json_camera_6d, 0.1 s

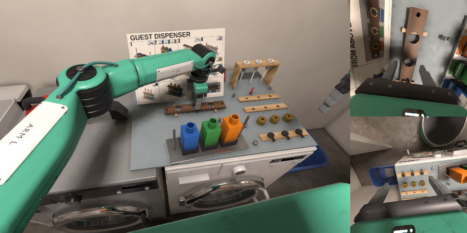R 464 -32 452, 0 65 76, -98 15 -13, 110. L 90 -67 718, 0 64 77, 13 76 -64, 62. Base. Camera 567, 0 -65 -76
{"right": {"position": [0.464, -0.032, 0.452], "rotation": [0.197, 0.744, -0.639, -0.980, 0.150, -0.128], "gripper": 0.110}, "left": {"position": [0.090, -0.067, 0.718], "rotation": [0.991, -0.101, 0.085, 0.132, 0.761, -0.635], "gripper": 0.062}, "base": [0.000, 0.000, 0.000]}

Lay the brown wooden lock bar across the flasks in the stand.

{"right": {"position": [0.464, -0.032, 0.452], "rotation": [0.197, 0.744, -0.638, -0.980, 0.151, -0.127], "gripper": 0.110}, "left": {"position": [0.090, -0.065, 0.719], "rotation": [0.991, -0.101, 0.085, 0.132, 0.761, -0.635], "gripper": 0.062}, "base": [0.000, 0.000, 0.000]}
